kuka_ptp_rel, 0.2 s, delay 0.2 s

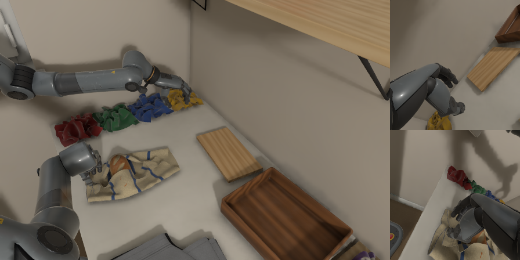R joints 42 28 -95 103 28 -34 17, 323 122 48, 0 2 -100, 10 99 2, 28, tips 17 25 124, 26 69 125, 6 69 125, -15 69 121. L joints 19 25 -19 86 11 -50 17, 680 259 175, 22 7 -97, -97 14 -21, 49, tips 17 -14 123, 27 -79 124, 6 -80 124, -16 -80 121. Torso joints 794. Camera 405 -538 740, 31 70 -64, 92 -38 3

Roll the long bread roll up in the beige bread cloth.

R: PTP_REL {A1 -0.14, A2 -0.36, A3 -0.19, A4 -0.77, A5 0.24, A6 0.34, A7 -0.23}
R: GRIP(59.3)
R: SET_thumb({thumb_x 0.1, thumb_y -2.9, thumb_z 0.0})
R: SET_index({index_x 0.2, index_y 3.4, index_z 0.0})
R: SET_middle({middle_x 0.0, middle_y 3.5, middle_z 0.0})
R: SET_ring({ring_x -0.3, ring_y 4.9, ring_z 0.1})
L: GRIP(49.4)
